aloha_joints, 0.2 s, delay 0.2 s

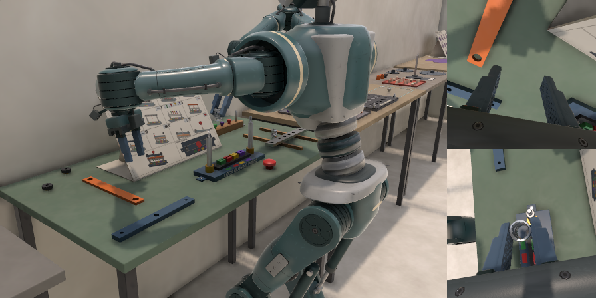R joints 113 22 -110 122 -76 36 -1, 312 75 202, -5 57 -82, 100 8 -1, 23. L joints 85 59 -93 96 -83 90 -126, 430 308 103, -21 -7 -98, 30 -96 0, 50. Torso joints 386. Base. Camera -470 994 502, 60 -73 -33, -77 -64 0
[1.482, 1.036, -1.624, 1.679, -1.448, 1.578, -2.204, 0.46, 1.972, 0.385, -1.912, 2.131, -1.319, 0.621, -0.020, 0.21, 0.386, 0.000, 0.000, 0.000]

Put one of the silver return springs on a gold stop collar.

[1.494, 1.106, -1.607, 1.661, -1.583, 1.515, -2.514, 0.46, 1.981, 0.251, -1.948, 2.062, -1.435, 0.554, 0.179, 0.00, 0.386, 0.000, 0.000, 0.000]
